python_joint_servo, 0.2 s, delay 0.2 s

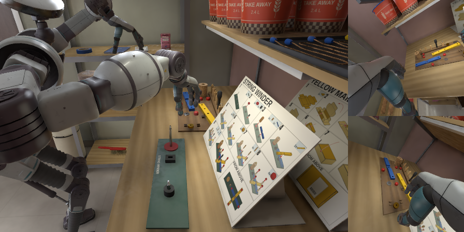R joints -7 91 41 118 93 -52 -1, 632 -430 1029, 7 4 -100, 87 48 8, 68, tips 22 14 153, 30 102 155, 6 102 155. L joints 147 38 -82 135 86 -97 96, 508 15 1203, 0 0 -100, -100 0 0, 119, tips 21 14 152, 30 -130 154, 6 -130 154. Torso joints 403. Camera 270 -1134 1406, 35 81 -47, 91 -41 -2
right.servo_j([-0.122, 1.590, 0.717, 2.051, 1.627, -0.903, -0.015])
right.gripper.move(0.068)
right.move_thumb(0.022, 0.014, 0.153)
right.move_index(0.030, 0.102, 0.155)
right.move_middle(0.006, 0.102, 0.155)
left.servo_j([2.567, 0.657, -1.427, 2.349, 1.502, -1.694, 1.677])
left.gripper.move(0.119)
left.move_thumb(0.021, 0.014, 0.152)
left.move_index(0.030, -0.130, 0.154)
left.move_middle(0.006, -0.130, 0.154)
torso.move(0.403)

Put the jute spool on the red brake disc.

right.servo_j([-0.262, 1.896, 0.719, 2.013, 1.627, -0.641, 0.165])
right.move_thumb(0.022, 0.013, 0.153)
right.move_index(0.029, 0.102, 0.155)
left.servo_j([2.566, 0.659, -1.427, 2.349, 1.502, -1.692, 1.677])
